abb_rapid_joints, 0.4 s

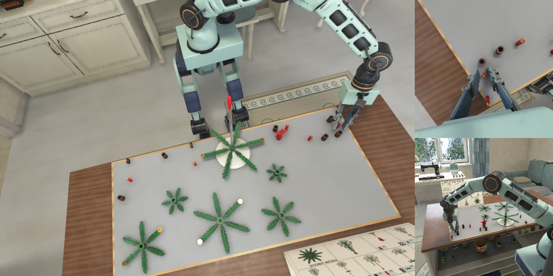R joints -45 56 2 67 -20 52 77, 537 423 46, 25 -10 -96, -34 -94 1, 26. Torso joints 336. Camera 842 -82 849, -44 -1 -90, 23 97 -13
MoveAbsJ [-45.1,56.4,1.5,67.4,-20.0,52.1,77.4], vmax, fine, tool0;
g_MoveTo 25.9;
Set_torso [336.2];

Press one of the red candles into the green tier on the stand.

MoveAbsJ [-44.7,56.2,1.8,67.8,-19.8,51.6,77.1], vmax, fine, tool0;
g_MoveTo 0.0;
